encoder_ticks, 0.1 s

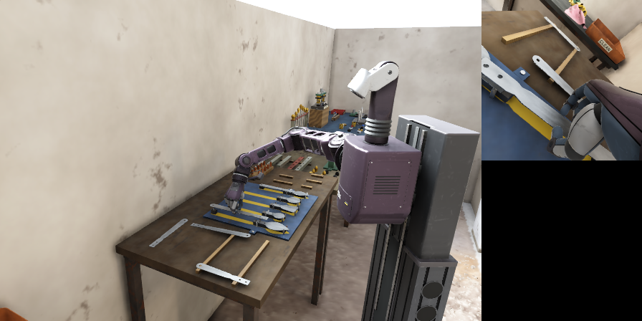R joints 65 77 -83 101 110 -49 -51, 426 -287 861, -4 0 -100, 47 88 -2, 10, tips 14 23 91, 15 53 92, 6 38 53, -9 36 47, -18 35 43. Torso joints 646. Base. Camera 452 850 1462, -3 -95 -32, -100 3 1
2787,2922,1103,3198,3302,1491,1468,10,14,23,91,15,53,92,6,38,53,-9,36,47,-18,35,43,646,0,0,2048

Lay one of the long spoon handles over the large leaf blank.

2779,2926,1103,3199,3307,1510,1471,0,14,27,88,16,46,89,6,38,53,-9,36,46,-18,34,43,646,0,0,2048
